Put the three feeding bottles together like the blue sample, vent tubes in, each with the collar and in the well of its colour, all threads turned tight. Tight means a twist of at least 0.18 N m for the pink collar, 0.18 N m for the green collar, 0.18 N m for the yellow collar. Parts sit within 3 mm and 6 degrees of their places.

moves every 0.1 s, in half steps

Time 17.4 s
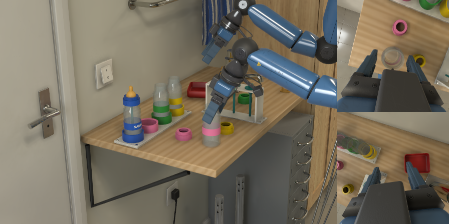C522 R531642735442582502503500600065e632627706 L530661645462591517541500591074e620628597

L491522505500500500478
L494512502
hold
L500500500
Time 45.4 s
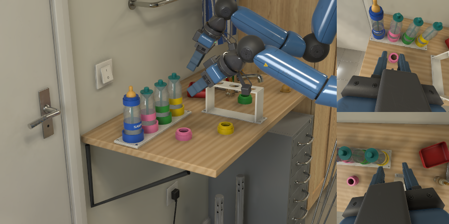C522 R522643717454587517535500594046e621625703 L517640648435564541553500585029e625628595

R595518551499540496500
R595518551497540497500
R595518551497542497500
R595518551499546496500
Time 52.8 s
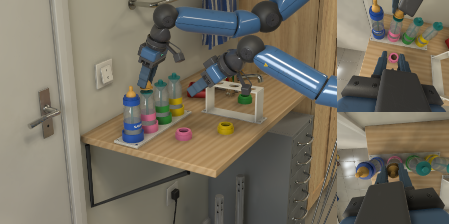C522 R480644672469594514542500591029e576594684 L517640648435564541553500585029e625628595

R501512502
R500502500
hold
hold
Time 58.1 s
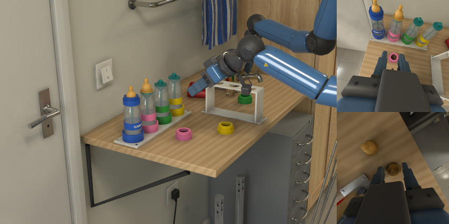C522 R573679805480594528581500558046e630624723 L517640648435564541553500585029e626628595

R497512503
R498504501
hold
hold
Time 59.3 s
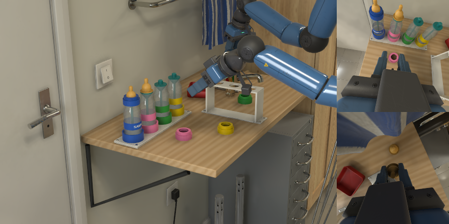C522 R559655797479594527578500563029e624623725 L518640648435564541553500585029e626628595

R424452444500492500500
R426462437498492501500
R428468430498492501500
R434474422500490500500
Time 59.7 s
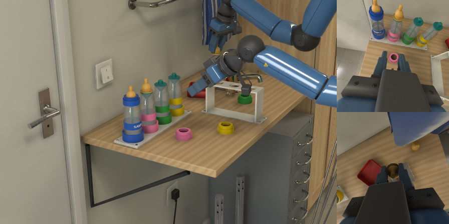C522 R542647783477594525574500567029e617621724 L517640648435564540553500585029e626628595

R438478416500490500500
R444484411500492500500
R451488408498492501500
R456490404498492501500
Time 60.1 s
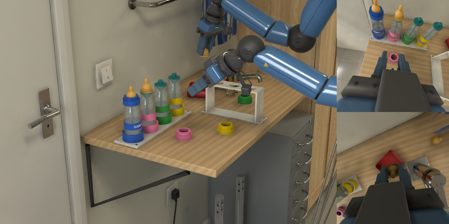C522 R530644762475594524569500572029e612620718 L517640648435564540553500585029e626628595

R459490404500492500500
R459490404500492500500
R459490404500492500500
R459490404498492501500
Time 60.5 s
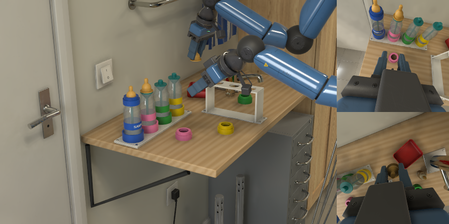C522 R521642741474594523565499576029e608620711 L517640648435564540553500585029e626628595

R456488404497492500500
R453486406499494498500
R451484408500494500500
R448484407498492501500
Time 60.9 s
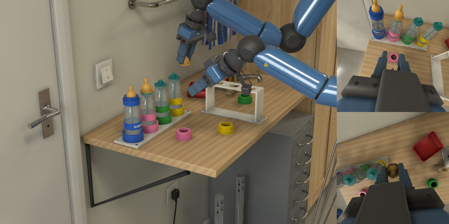C522 R510639720473594521561500579029e600616705 L517640648435564540553500585029e626628595

R447484409498492501500
R447484412500494500500
R447486412500494500500
R446492414498492501500
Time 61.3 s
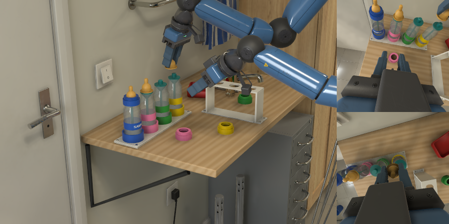C522 R498636700472594520557500582029e590610697 L517640648435564540553500585029e626628595

R449500423498492501500
R463512447500494500500
R480518470500496500500
R493514488
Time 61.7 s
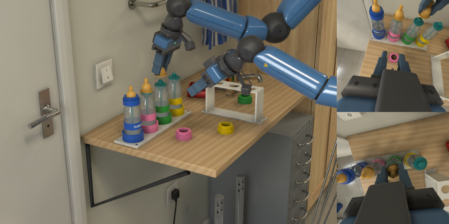C522 R491638690472594519554499584029e584604692 L517640648435564541553500585029e626628595

R499504498498498501500
R501500502
hold
R500502500
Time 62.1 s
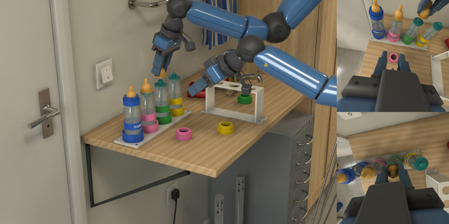C522 R491639690471594518553500585029e584604692 L518640648435564541553500585029e626628595

R500514500
R500528500
R500532500
R500526500500500500513
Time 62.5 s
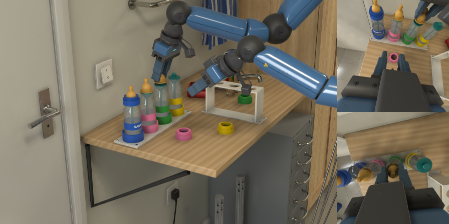C522 R491644690471594518553500585029e585605692 L517640648435564541553500585029e626628595

R500514500
hold
hold
hold
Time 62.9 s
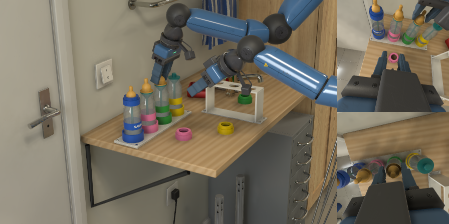C522 R491646690471594518553500585042e585605692 L517640648435564541553500585029e626628595

hold
hold
hold
R500474500
R501450502500500500504
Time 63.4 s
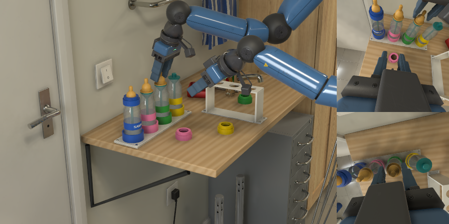C522 R491642690471594518553500585042e585605692 L517640648435564541553500585029e626628595

R506436510501500502500
R514436522
R523448543501500502500
R534464565503500503500
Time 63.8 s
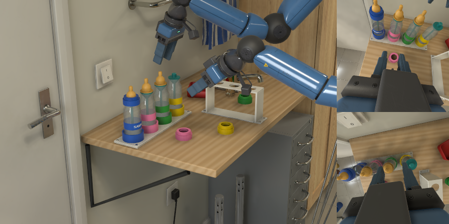C522 R495629697470593519553500585046e585605694 L517640648435564541553500585029e626628595

R544484583503500503500
R548496595503500503500
R550502597
R548506595503500503500
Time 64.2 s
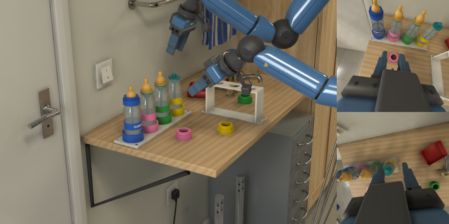C522 R505628717467592520553500585046e593612702 L518640648435564541553500585029e626628595

R547508594
R547508594503500503500
R547506596
R547504596503502503500
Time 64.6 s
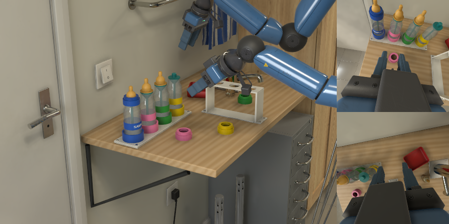C522 R516630739465591521553500585046e602617710 L517640648435564541553500585029e626628595

R547504596
R548506595501500502500
R550510594503500503500
R552512593
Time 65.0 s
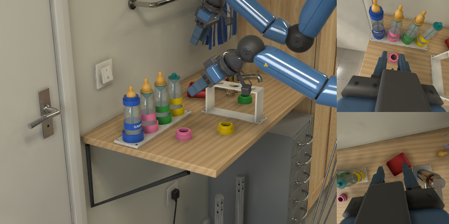C522 R527632760463590522553501585046e610620717 L517640648435564541553500585029e626628595

R553516591503500503500
R555522590503500503500
R556532586504500502500
R557536580504502502500
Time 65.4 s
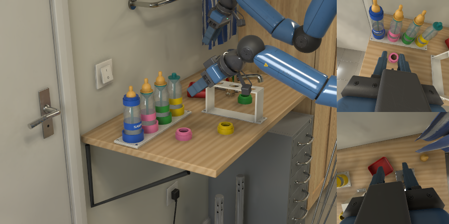C522 R539638779461589524553500585046e617622721 L517640648435564541553500585029e626628595

R559544576503502503500
R558550572
R557556567503500503500
R552562566
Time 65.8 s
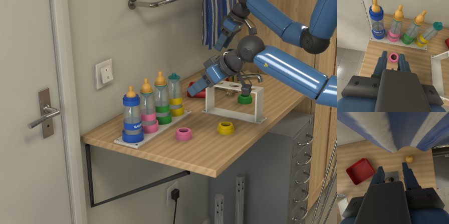C522 R552650795459588525553500585046e625623723 L518640648435564541553500585029e626628595

R547570562503500503500
R539572556
R522564542501500502500
R505550527
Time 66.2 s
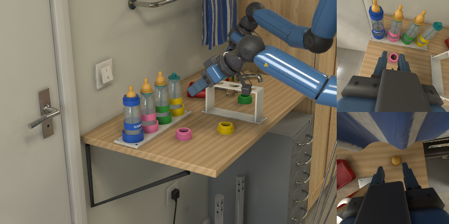C522 R558664806458587525553501585046e628623725 L518640648435564541553500585029e626628595

R500530513503502500500
hold
hold
hold
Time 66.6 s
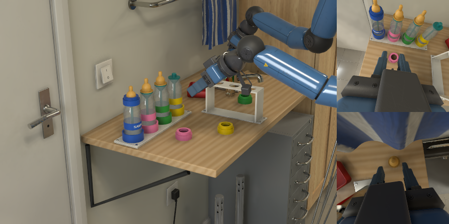C522 R558667807458587527553500585046e628623726 L517640648435564541553500585029e626628595

hold
hold
R491522508
R484542516
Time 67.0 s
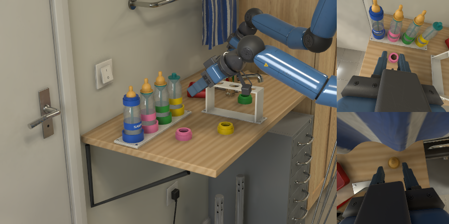C522 R557670808458587527553500585046e628623726 L518640648435564541553500585029e626628595

R482546515
R482540513
R485532510
R488522507500500500482
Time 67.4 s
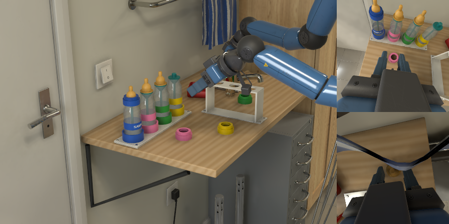C522 R553679811458587527553500585046e624621730 L517640648435564541553500585029e626628595

R494512502
R498504501
hold
hold
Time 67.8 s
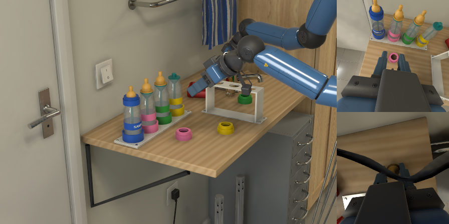C522 R553680811458587527553500585029e624621731 L517640648435564541553500585029e626628595

hold
hold
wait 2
R499472498
R498442494
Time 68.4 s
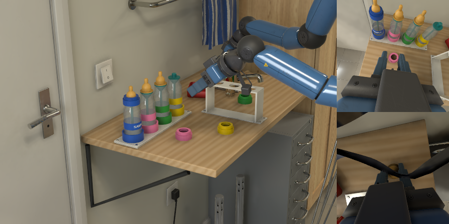C522 R552676811458587527553500585029e624621731 L517640648435564541553500585029e626628595

R496422480499500498500
R492414462497500497500
R485420442496498495500
R480434423496500495500
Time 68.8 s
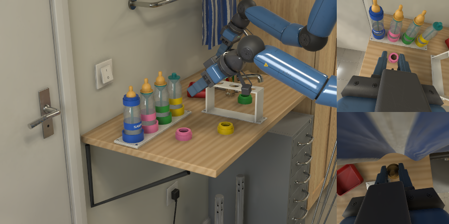C522 R550658801460588525553500585029e624622727 L518640648435564541553500585029e626628595

R474446413496500495500
R468458409496500495500
R461466407496500495500
R458468407
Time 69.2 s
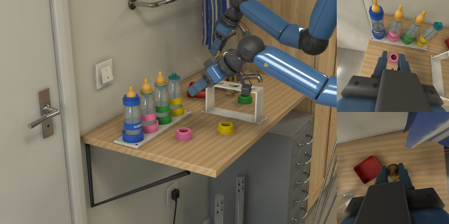C522 R543649781463590524553500585029e623623720 L517640648435564540553500585029e626628595

R454470408
R451472411
R449474412
R448474413500498500500
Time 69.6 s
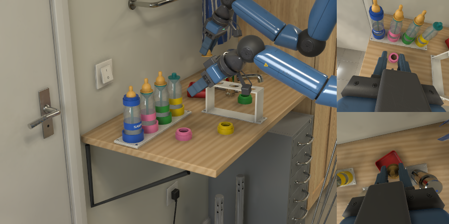C522 R532643761463590523553500585029e619623715 L517640648435564540553500585029e626628595

R448474413
R448474413501500502500
R448476410503500503500
R448478410
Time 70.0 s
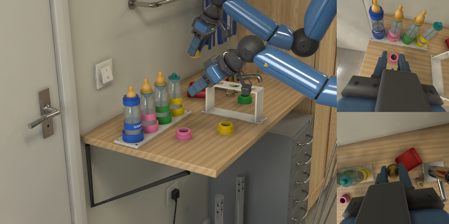C522 R520638742462589525553499585029e613622710 L517640648435564540553500585029e626628595

R449478412503500503500
R451478411501500504500
R451482408501498504500
R453486409501498504500
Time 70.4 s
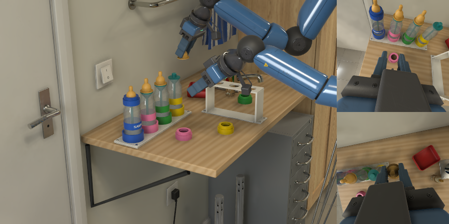C522 R509633721460588526553499585029e605619704 L517640648435564540553500585029e626628595

R458496415501500504500
R464508426
R476522450500500503500
R488530473
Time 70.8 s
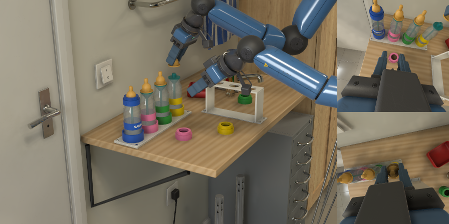C522 R502636707458587527553500585029e600616698 L517640648435564541553500585029e626628595

R497522490
hold
hold
hold
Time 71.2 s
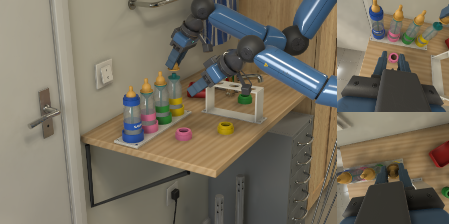C522 R502638707458587527553500585029e601617698 L518640648435564541553500585029e626628595

R500514500
R501530502
R501532502
R501524502500500500513
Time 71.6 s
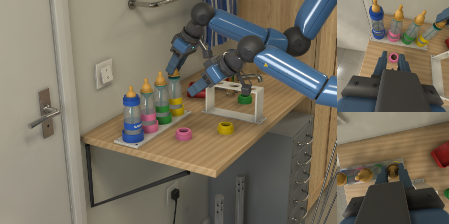C522 R502644707458587527553500585029e602618698 L517640648435564541553500585029e626628595

R501514502
R500504500
hold
hold
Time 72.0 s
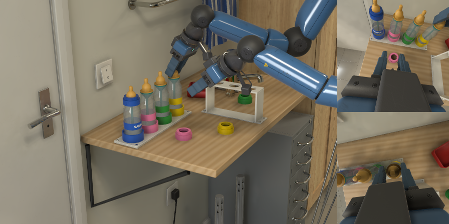C522 R502645707458587527553500585042e603618698 L517640648435564541553500585029e626628595

hold
hold
hold
R500474500 L495500475500488500500
R500450497500496500500 L490500448500476500500
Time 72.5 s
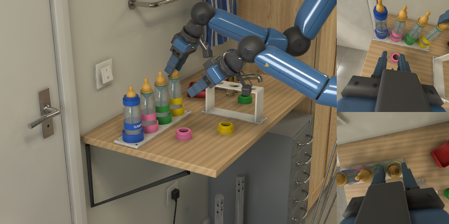C522 R502641707458587526553500585042e602618698 L517640644433564536548500588029e626628594

R503446487500480500500 L499500428500464500500
R508454472499464498526 L511500417500454500500
R519472445499444496500 L534500416500448500500
R527492420498428494500 L552498422500448500500
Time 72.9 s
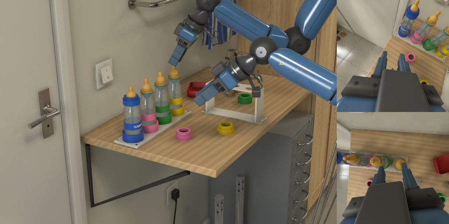C522 R505633698453588511521500598042e602618698 L521641627425565512515500599029e634627591

R534508404499416493500 L555498438498454501500
R541518393501408492500 L545498457498464501500
R541522390501406492500 L525498477500480500500
R541524390502406493500
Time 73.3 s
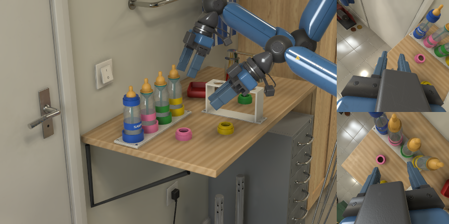C522 R513637675462590481454499589068e606620696 L529640619423564495493500600029e642625586

R543524393504404492500
R543524399505408493500
R539518415505428496500 L500500500
R528514437503450497500
